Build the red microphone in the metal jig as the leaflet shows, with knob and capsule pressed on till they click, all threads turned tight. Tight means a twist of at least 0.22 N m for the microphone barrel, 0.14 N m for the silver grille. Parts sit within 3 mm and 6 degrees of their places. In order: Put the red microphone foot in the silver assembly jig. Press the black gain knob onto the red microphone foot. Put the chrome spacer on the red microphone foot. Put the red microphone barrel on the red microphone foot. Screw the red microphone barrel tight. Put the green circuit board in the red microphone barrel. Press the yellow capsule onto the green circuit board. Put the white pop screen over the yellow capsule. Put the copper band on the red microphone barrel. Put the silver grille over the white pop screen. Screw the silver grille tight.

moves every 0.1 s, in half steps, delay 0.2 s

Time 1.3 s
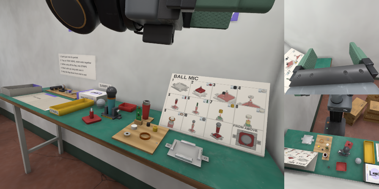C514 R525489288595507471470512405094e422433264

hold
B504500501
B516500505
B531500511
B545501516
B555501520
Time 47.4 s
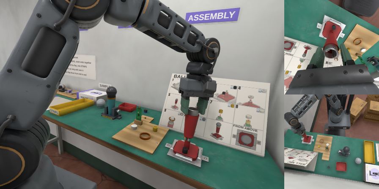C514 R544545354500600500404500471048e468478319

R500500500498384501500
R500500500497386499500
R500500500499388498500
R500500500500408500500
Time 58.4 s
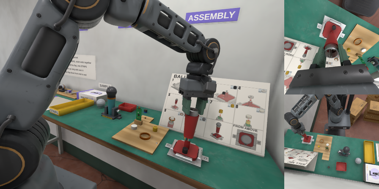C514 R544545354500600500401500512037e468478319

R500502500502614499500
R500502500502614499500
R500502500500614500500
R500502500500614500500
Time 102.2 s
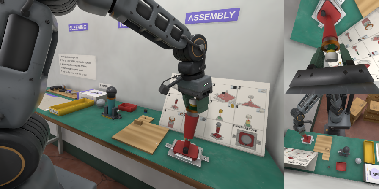C514 R548542355531594514458500591046e457473314

R500512500
R500512500
R500508500
R500504500
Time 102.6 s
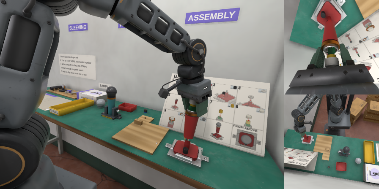C514 R548545355531594514458500591046e458474314

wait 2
R500502500499500503513
hold
R500502500500500500500
hold
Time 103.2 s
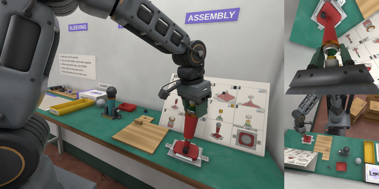C514 R548545355530594514458500591046e458474314

hold
hold
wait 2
R500480500
R500458500
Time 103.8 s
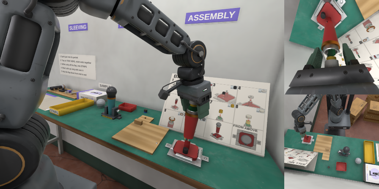C514 R548545355531594514458500591059e458474314

R498434501
R498424501500500500512
R494432507500498500500
R486454517500494500500
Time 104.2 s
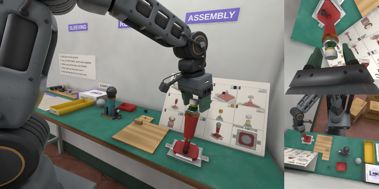C514 R547536355531594514458500591059e455473313

R468478541498486501500
R449490562498478501500
R435498580499472503500
R430498584499468503500
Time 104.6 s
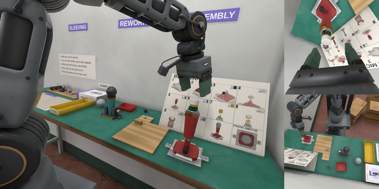C514 R543527361530594515452501588071e453472313

R428498587499466503500
R428498587501468502500
R427500590501468502500
R426500588498468501500
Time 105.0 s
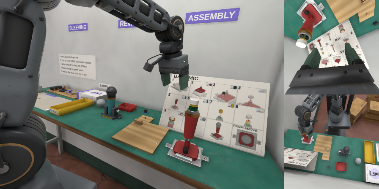C514 R528527379524595520434501575071e450472315

R425502586498468501500
R424502585499468503500
R423506583499466503500
R421508582499466503500
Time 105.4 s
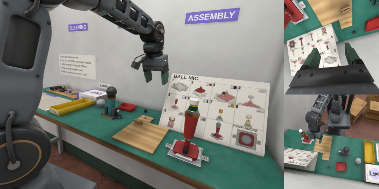C514 R512527397519595524418501558071e449473320

R418510581499466503500
R418510576496468502500
R417514575492468501500
R415516574489466500500
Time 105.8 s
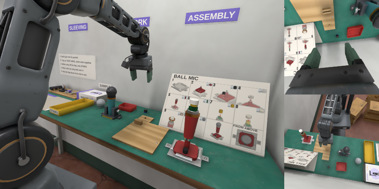C514 R496528413511596526407501537071e449474327

R413518570489466500500
R411518566487466501500
R412520564487468499500
R412524564487468499500
